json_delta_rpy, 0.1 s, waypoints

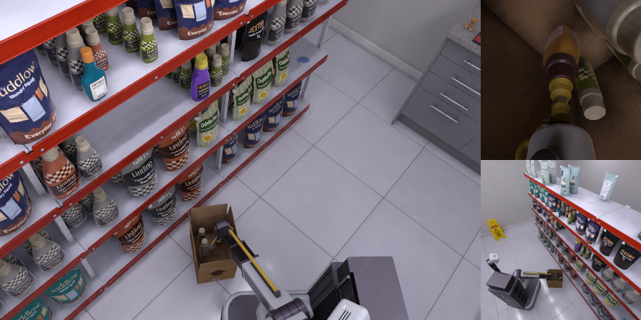R 289 -539 185, 0 0 -100, 94 -35 0, 0. Camera 436 368 2390, -11 -55 -83, -99 5 10

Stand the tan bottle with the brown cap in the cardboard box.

{"arm": {"position": {"x": -0.1, "y": 0.7, "z": -17.5}}}
